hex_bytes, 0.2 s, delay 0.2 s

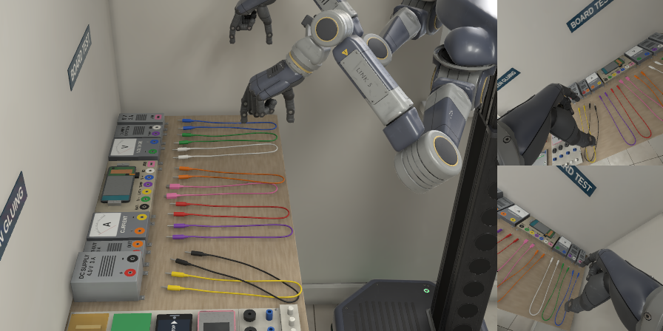R 10 660 1601, 0 100 0, -100 0 3, 55, tips 15 -1 125, 15 94 126, 6 43 74, -10 40 66, -22 39 60. L 42 655 1176, 0 100 9, 100 0 5, 55, tips 15 1 125, 15 -94 126, 6 -44 74, -10 -40 66, -21 -39 60. Base. Camera 999, 0 55 84, 100 -1 0

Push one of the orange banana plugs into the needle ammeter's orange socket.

800800800800800800B1380E86977980E7917A48008008008008008008008008007E77BE91286F9CD66BB0E80E79777980E86F7A4800800800800800800800800800800800800
